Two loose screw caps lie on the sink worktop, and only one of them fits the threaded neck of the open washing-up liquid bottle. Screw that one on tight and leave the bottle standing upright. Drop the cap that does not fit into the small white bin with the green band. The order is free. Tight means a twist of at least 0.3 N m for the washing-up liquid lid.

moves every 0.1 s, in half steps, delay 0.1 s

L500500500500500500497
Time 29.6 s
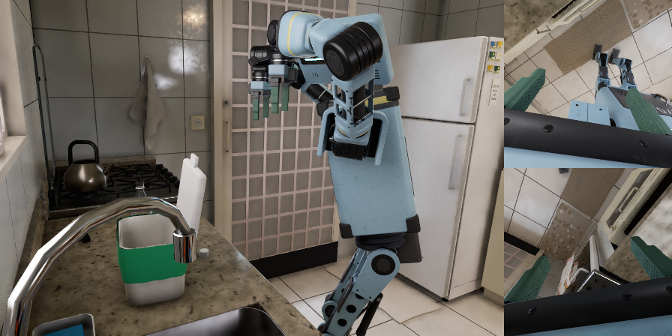C513 R510528575500600500466500406110e551488639 L523518514499600500533501594110e553481445

L492512495500494500500
L479532486498486502495
L462558477498478502500
L450576470498470504496
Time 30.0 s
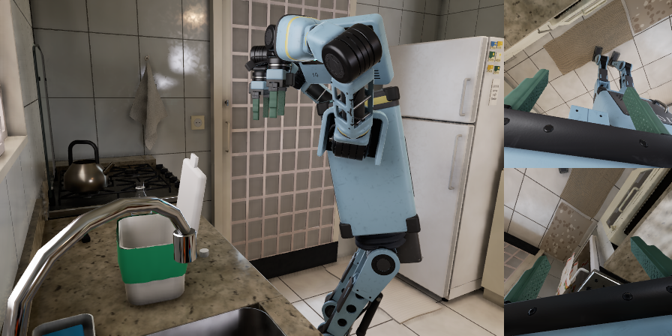C513 R511528575500600500466500406110e551488639 L520523512499600499527502596102e552482444

L440586469498466504500
L438588469496466504495
L438586471496466506500
L436584475498464506495
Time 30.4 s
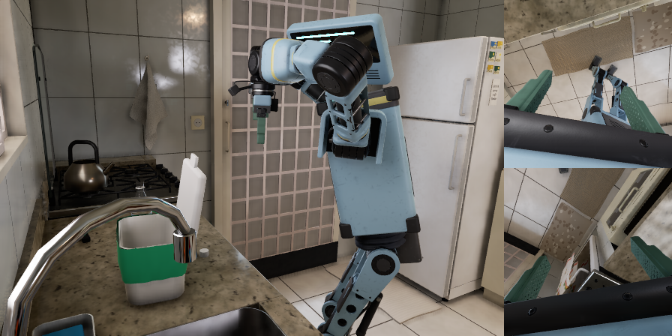C513 R510528575500600500466500406110e551488639 L507542505497600496502504600093e547489441

L432584476498464506500
L428584478498464506495
L425582482497464508500
L423580486497466508495
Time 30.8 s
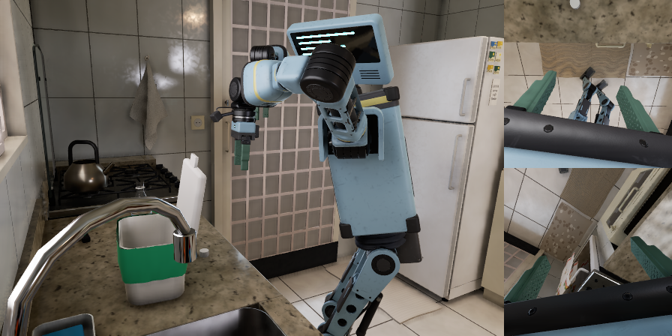C513 R510528575500600500466500406110e551488639 L492560501495600494475505597083e540492441

L421578490497466508500
L418576493497464508495
L416574497499464508500
L416574499499466508495
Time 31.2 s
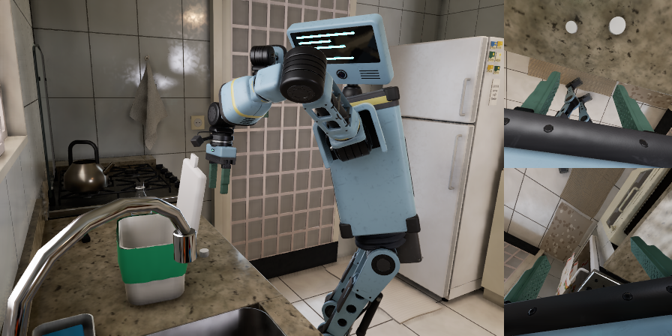C513 R510528575500600500466500406110e551488639 L476577499493599490451505587073e528493449

L416574501499466510500
L418576501499466510497
L428570500501470508500
L444558500501476508500
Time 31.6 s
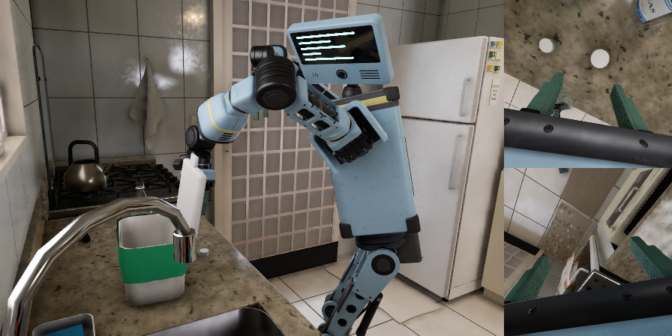C513 R510528575500600500466500406110e551488639 L458593498491599487430503572065e514498460

L462544501500484506500
L478530500
L488518499e490516501
L494508500
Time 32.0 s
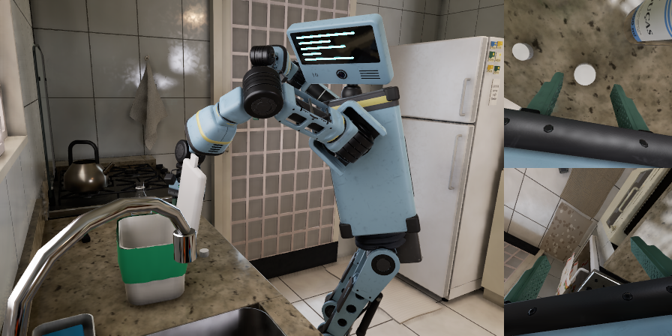C513 R510528575500600500466500406110e551488639 L451602498489598486424501565065e507503467

hold
L500498502
hold
hold
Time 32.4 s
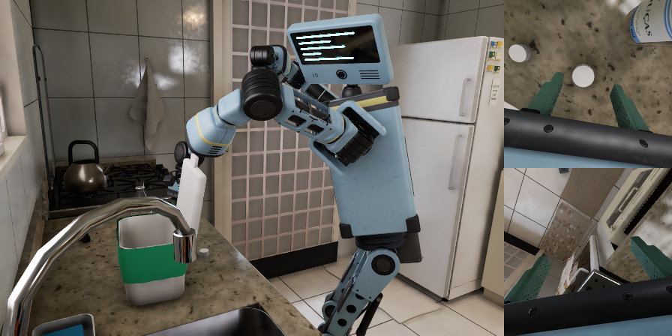C513 R510528575500600500466500406110e551488639 L451603498489598486424500565065e507505466

L504524496
L506546494500500500490
L507552493
L500540494500500500486
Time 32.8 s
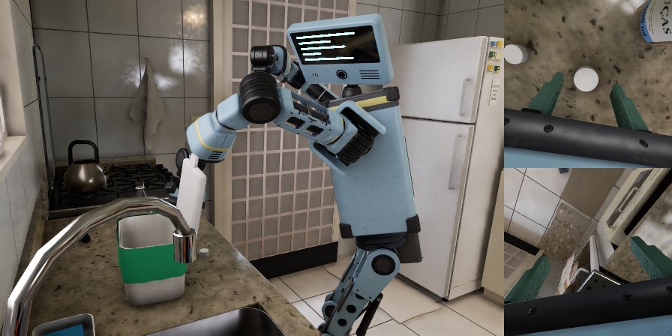C513 R510528575500600500466500406110e551488639 L452609497489598486424501565057e505506467

L500530496
L498518498
hold
L500502500
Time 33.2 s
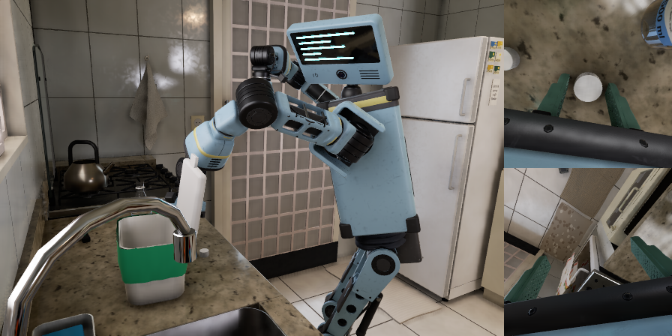C513 R511528575500600500466500406110e551488639 L452614496489598486424501565050e503510468

L500500500500500500460
L500500500500500500460
L500500500500500500464
hold
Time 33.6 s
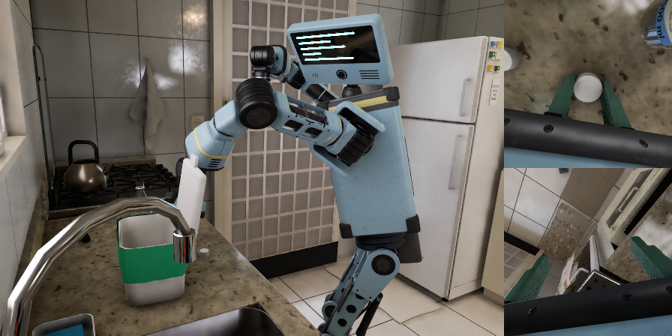C513 R510528575500600500466500406110e551488639 L452614497489598486424500565035e503510468

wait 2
L496476500500498500500
L492446501
L488416503502498500500
L486400503502496500500
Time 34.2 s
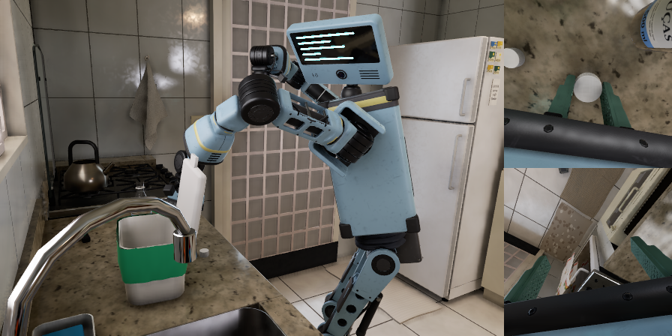C513 R510528575500600500466500406110e551488639 L451607497489598487423500564035e505507467

L480392500502496498500
R500500500500502500500 L478392494502496496500
R500500500500512500500 L475398482502496496500
R500500500500522500500 L472404470502496496500
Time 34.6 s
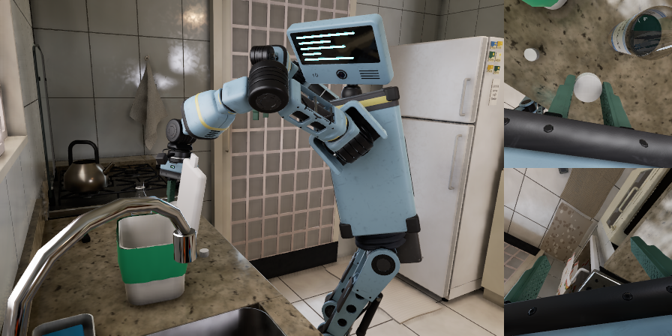C513 R510528575500600500465500406110e551488639 L446584496491599488421500562035e510500464

R500500500500536500500 L466424445502494496500
R500500500500548500500 L464448423502496498500
R498500500500554500500 L467474405502496498500
R498500500500554500500e513482493 L474492396502496498500
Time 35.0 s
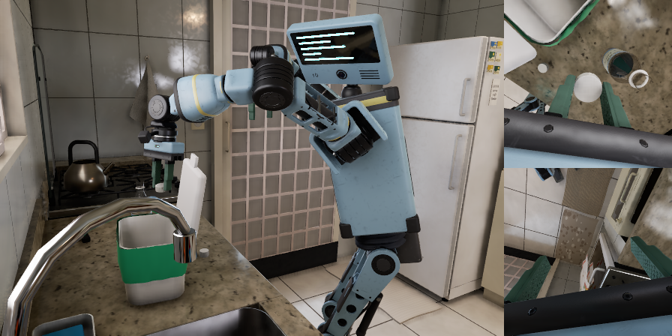C513 R511528575500600500439500421110e552486639 L439569482493599490419500559035e513498461

R500500500500552500500 L489506393502496496500
R502500500500552500500 L501510392502496496500
R500500500500554500500 L513514393502496498500
R500500500500554500500 L518518395502496498500
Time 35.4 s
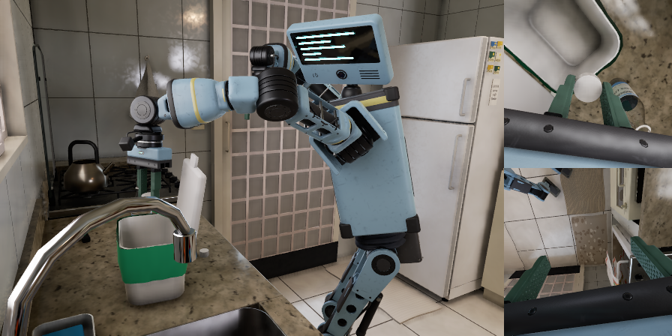C513 R511528575500600500413500451110e554483638 L437570459496600492418501557035e514504455

R500500500500552500500 L519524413500496498500
R500500500500550500500e515482491 L513528437500496498500
R500500502500542500500 L507526462
R500500500500530500500 L503524482
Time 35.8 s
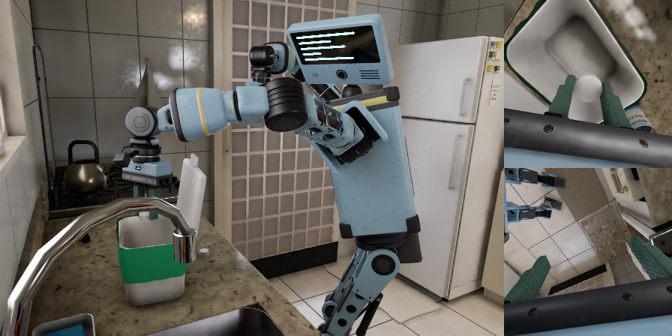C513 R511528575500600500401500488110e557480636 L441575442498600493416502554035e518509447

R500500500500516500500 L502514494
hold
hold
hold
hold
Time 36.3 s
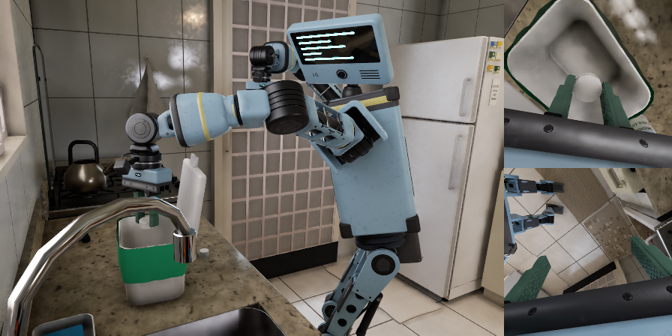C513 R511528575500600500400500498110e558479635 L441578441498600493416502554035e519511446

L500500500500500500517
hold
L500500500
hold
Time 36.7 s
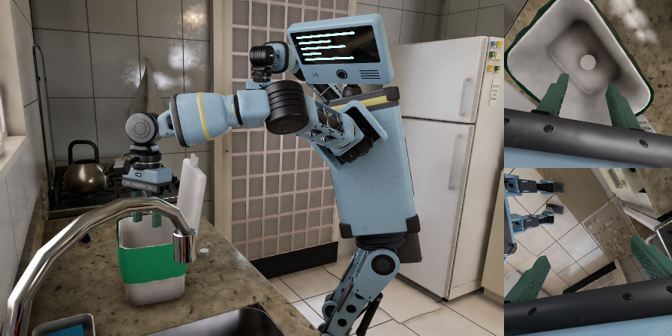C513 R511528575500600500400500498110e558479636 L441578441498600493416502554052e519511446

L500498504
L498488522
L499474542498500500500
R500500502 L499458566496498502500
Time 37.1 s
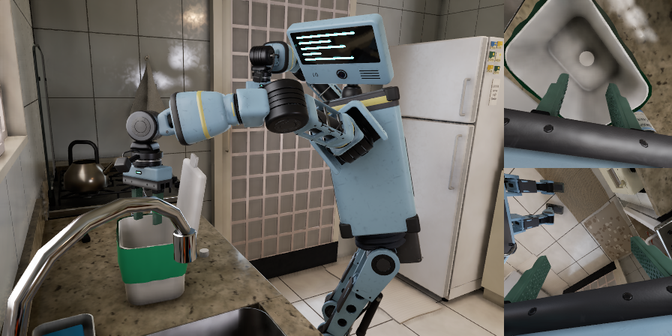C513 R510528575500600500400500498110e558479636 L441576444498600493416502554052e518510447

L499448584e496466522
L499444592498496502500e494466528
L499446590498494502500
L501448590496494502500
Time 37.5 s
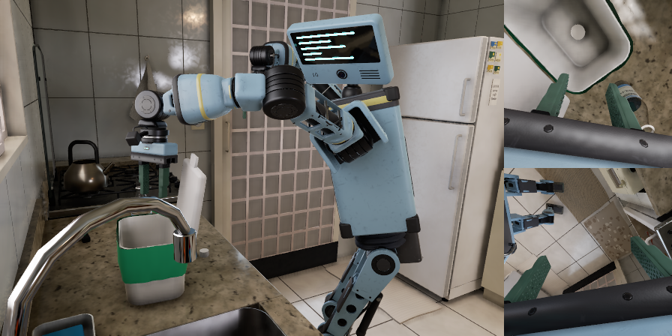C513 R510528575500600500400500498110e558479636 L441565462496599490415502552052e518503451

L509446591496494502500
L529454587498494502500
L550462576498494502500
L574482552498494502500
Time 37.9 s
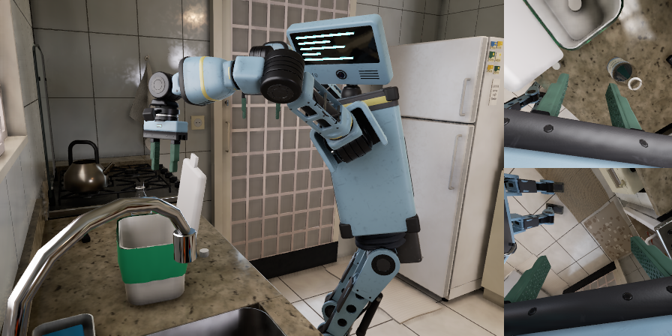C513 R510528575500600500400500498110e558479636 L445555481495599487412502548052e518494459

R500500498 L590502529498494502500
L594528508498494502500
L587550497498492502500
L567576489498492500500
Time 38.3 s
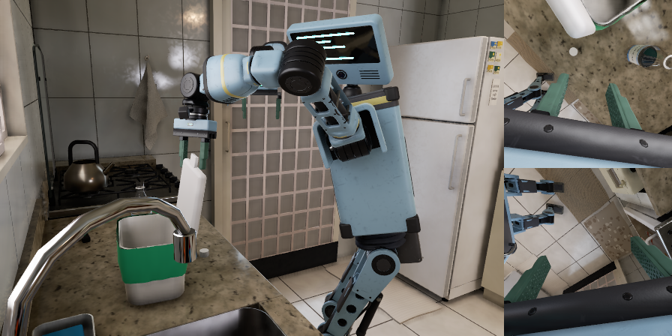C513 R511528575500600500400500498110e558479636 L464557486494599485410501544052e528489453

L541592485498494500500
L519602483500494500500
L505604482500494500503
L497606482500494500500
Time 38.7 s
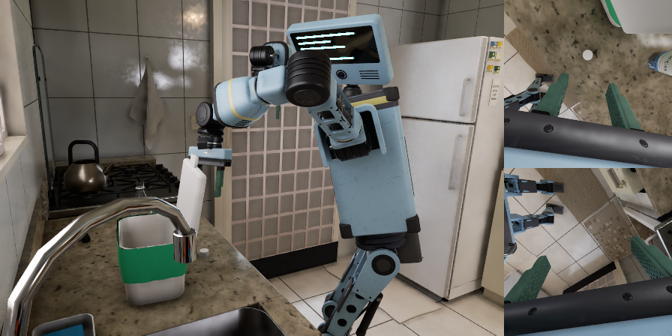C513 R510528575500600500400500498110e558479636 L472577483494598484408501539052e531495446

L493602481500494502500
L493586485
L495566488502498502500
L497546492
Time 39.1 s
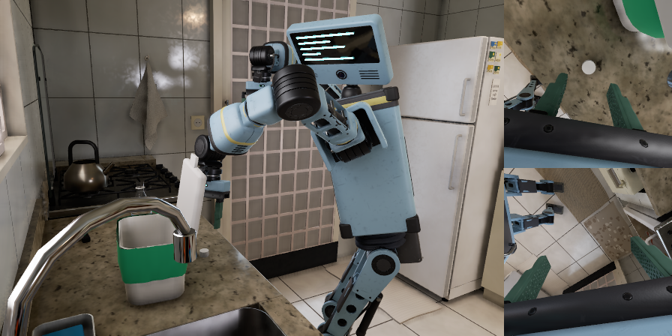C513 R510528575500600500400500498110e558479636 L471597480494598483407500536055e524503445

L498532494500498500500
L500516498
hold
hold
